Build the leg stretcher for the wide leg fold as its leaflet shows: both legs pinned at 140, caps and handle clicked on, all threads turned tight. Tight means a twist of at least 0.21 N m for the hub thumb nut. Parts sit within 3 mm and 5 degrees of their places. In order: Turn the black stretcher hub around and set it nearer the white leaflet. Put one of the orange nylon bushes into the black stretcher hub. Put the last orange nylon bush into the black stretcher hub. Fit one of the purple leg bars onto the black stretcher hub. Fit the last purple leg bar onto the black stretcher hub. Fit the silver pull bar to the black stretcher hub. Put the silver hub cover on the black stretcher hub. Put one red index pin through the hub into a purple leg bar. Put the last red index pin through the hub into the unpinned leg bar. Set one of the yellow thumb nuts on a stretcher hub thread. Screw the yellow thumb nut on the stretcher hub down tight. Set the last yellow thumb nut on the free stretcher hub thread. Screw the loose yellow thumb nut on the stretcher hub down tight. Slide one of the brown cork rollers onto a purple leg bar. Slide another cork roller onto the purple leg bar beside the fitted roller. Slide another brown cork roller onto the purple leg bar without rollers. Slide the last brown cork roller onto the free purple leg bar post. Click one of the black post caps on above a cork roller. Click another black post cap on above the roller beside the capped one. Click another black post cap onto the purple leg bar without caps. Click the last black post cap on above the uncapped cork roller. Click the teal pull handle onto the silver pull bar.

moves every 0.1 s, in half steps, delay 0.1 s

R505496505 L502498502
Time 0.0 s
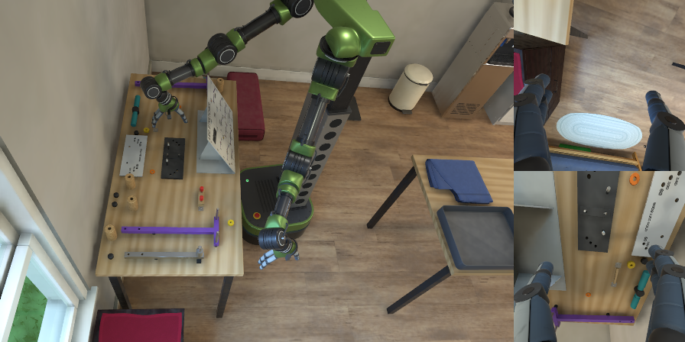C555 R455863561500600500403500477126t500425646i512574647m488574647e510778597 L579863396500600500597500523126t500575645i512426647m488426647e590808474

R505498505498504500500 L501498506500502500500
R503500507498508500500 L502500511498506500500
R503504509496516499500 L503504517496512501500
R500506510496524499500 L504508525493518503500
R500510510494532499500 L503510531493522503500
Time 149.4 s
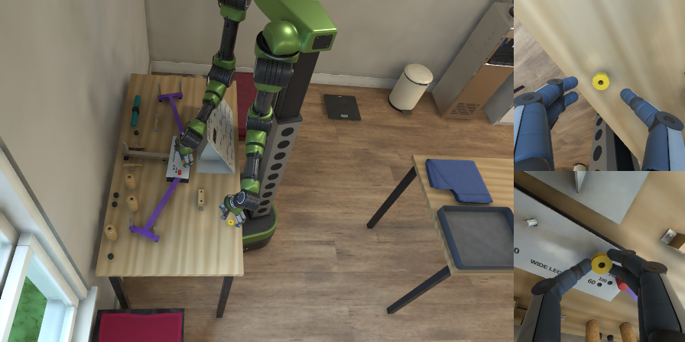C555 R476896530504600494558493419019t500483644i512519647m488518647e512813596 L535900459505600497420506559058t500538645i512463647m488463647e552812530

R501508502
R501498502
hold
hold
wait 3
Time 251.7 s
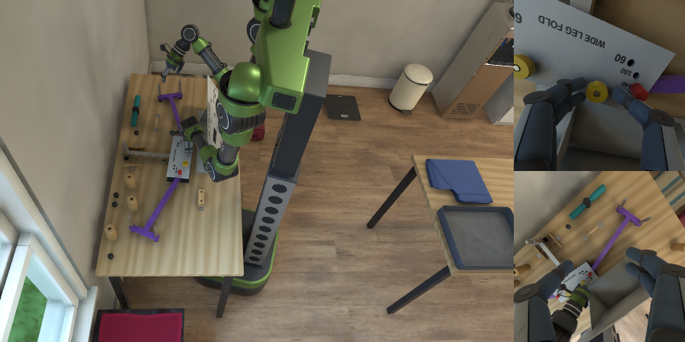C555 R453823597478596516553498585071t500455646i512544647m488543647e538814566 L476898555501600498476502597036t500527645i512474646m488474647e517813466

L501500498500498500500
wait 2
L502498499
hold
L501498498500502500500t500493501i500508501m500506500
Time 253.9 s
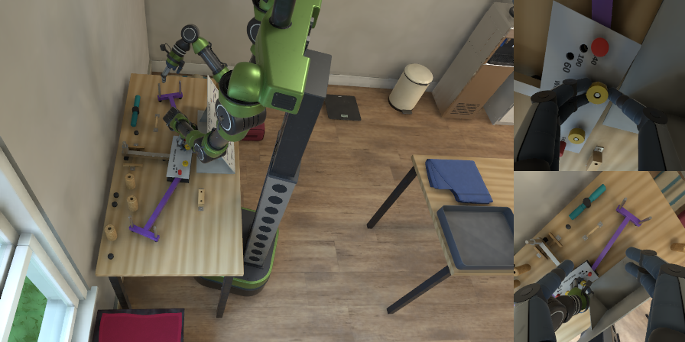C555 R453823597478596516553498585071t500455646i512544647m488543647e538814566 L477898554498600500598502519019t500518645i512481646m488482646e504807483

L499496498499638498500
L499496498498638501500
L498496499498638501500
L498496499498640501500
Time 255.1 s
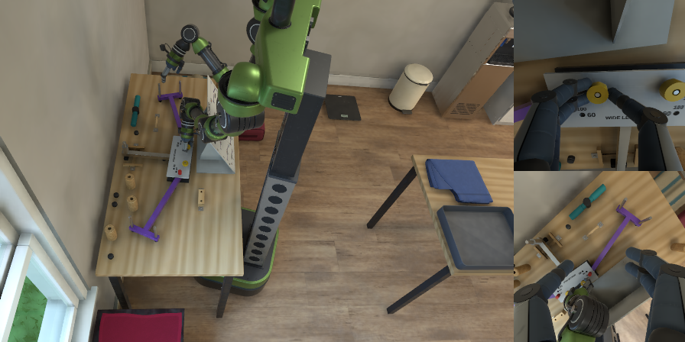C555 R453823597478596516553498585071t500455646i512544647m488543647e538814566 L476898554501600501483502402019t500518645i512481647m488482646e506799500

hold
hold
hold
L501498498500500500500
hold
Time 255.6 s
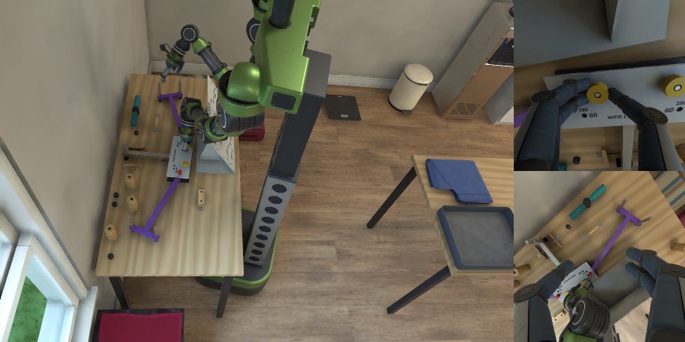C555 R453823597478596516553498585071t500455646i512544647m488543647e538814566 L476898554501600501479501402019t500518645i512481647m488482646e506799500

hold
hold
L502498499501498504500t500484493i500514495m500512496
L501496502501496504500t500497499i500503499m500502499
L502496501501488504500t500501500i500499500m500499500
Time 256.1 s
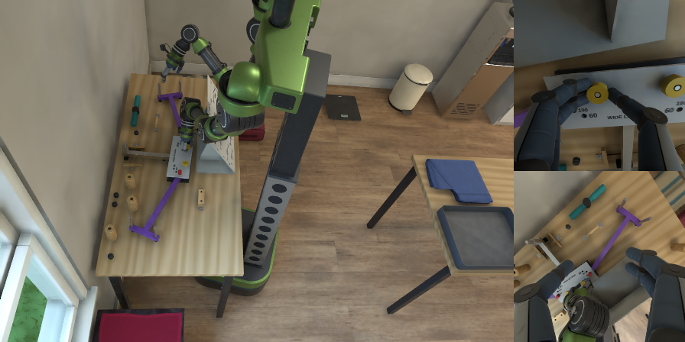C555 R453823597478596516553498585071t500455646i512544647m488543647e538814566 L476898554502600501479501402020t500518645i512481647m488482646e506799500

L502494501501480502500t500502500i500497500m500497500
L502494499501466502500t500502500i500496500m500497500
L500494500501452502500t500504500i500494500m500494500
L502494499500430500500t500505500
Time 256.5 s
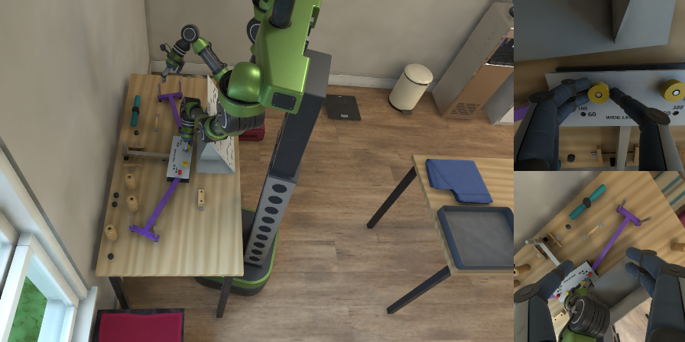C555 R453823597478596516553498585071t500455646i512544647m488543647e538814566 L477898554500600501488501401026t500522645i512479647m488479646e506799501

L502496499500410500500t500505500
L501498498500390500500t500503500
L503498497500376500500t500501500
L503498495500368500500
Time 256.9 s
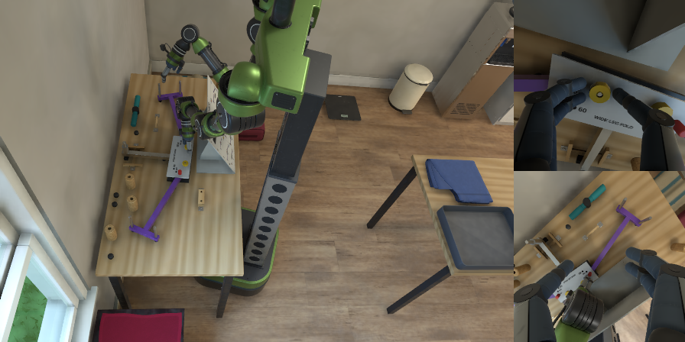C555 R453823597478596516553498585071t500455646i512544647m488543647e538814566 L477898554499600502531502405036t500527645i512474647m488474646e502797503

L503498495500364500500
L503498497499364498500
L503498497499362498500
L504498499501362498500
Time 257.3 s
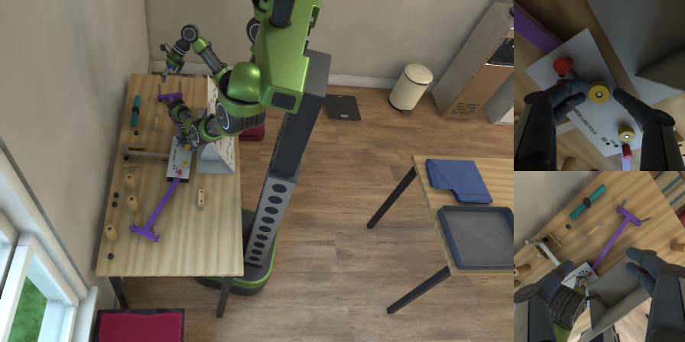C555 R453823597478596516553498585071t500455646i512544647m488543647e538814566 L477898554498600501587502450036t500527645i512474647m488474646e500800497

L504498499500362500500
L502498499500362500500
L502498499500364500500
L501498498502364499500
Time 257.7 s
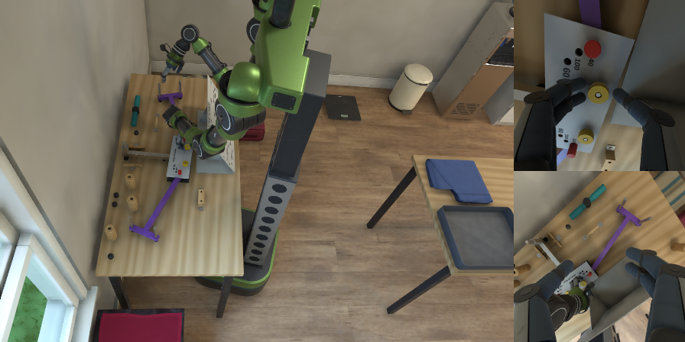C555 R453823597478596516553498585071t500455646i512544647m488543647e538814566 L477898555498600499597502523036t500527645i512474647m488474646e503806485

L503498497502362499500
L503498497502362499500
L502498499502364499500
L500500500502372501500
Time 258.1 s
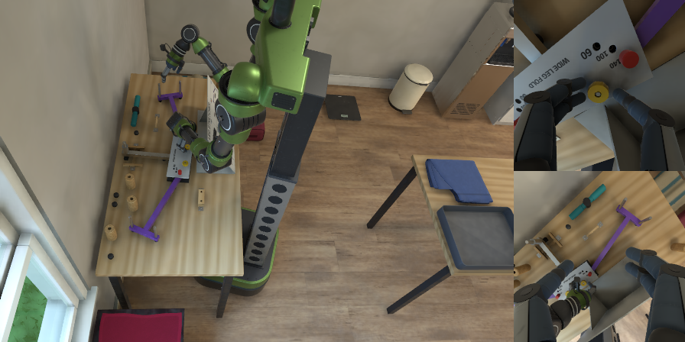C555 R453823597478596516553498585071t500455646i512544647m488543647e538814566 L477898555499600497555503583036t500527645i512474647m488474646e511811473

L501500502502382501500
L502502501502406501500
L502502501504430501500
L502500501502460501500
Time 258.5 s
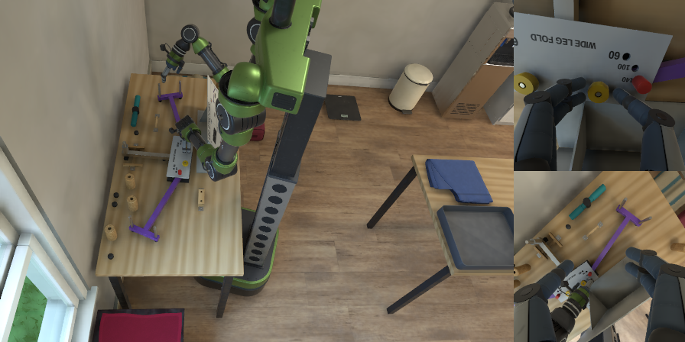C555 R453823597478596516553498585071t500455646i512544647m488543647e538814566 L476898555501600497493503600036t500527645i512474647m488474646e516813467

L502500499502480501500
hold
L501500498
hold
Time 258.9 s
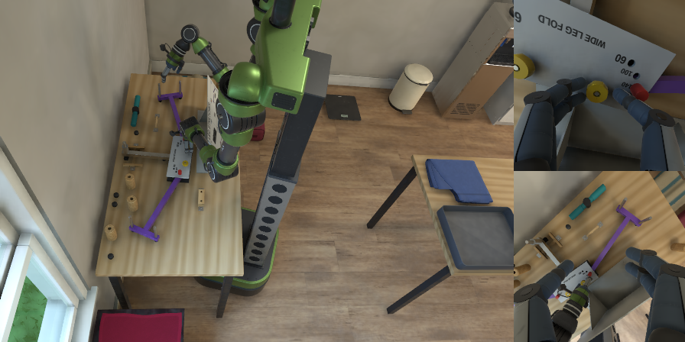C555 R453823597478596516553498585071t500455646i512544647m488543647e538814566 L476898555501600499475501597036t500527645i512474647m488474646e517813466

hold
L501500498500502500500t500492500i500506500m500508500
L501500498499504498500t500490500m500510500
L501498498499512498500t500495500m500504500
L501498498500520500500t500496500i500506500
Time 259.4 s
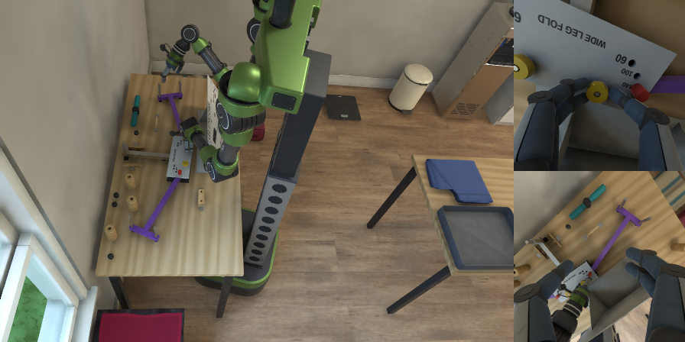C555 R453823597478596516553498585071t500455646i512544647m488543647e538814566 L477898555501600499476502597024t500520645i512478647m488480647e517813466

L502498499500534500500t500489496i500510497m500509497
L502500499500548500500t500476489i500519493m500519493
L504500499500570500500t500475487i500521491m500521492
L501498498500590500500t500479490i500517493m500516494
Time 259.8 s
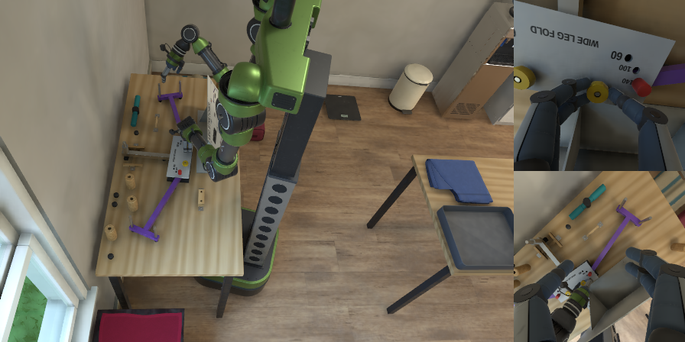C555 R453823597478596516553498585071t500455646i512544647m488543647e538814566 L477898555501600498495502600020t500518645i512480647m488482646e516813467

L501498498502608499500t500479490i500518493m500516494
L501498498502618499500t500476488i500521491m500519492
L501498498502624499500t500472485i500523489m500522490
L501498498502626499500t500471484i500525489m500523490
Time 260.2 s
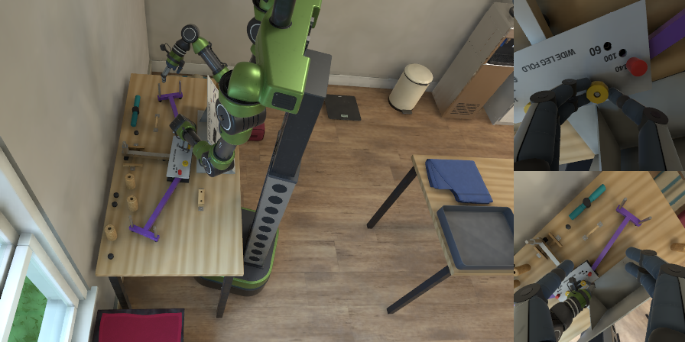C555 R453823597478596516553498585071t500455646i512544647m488543647e538814566 L477899555499600497549503587019t500518644i512481646m488482646e512812471

L499496498502626499500t500471484
L499496498501628498500
L499496498499628498500m500523490
L499496498499628498500
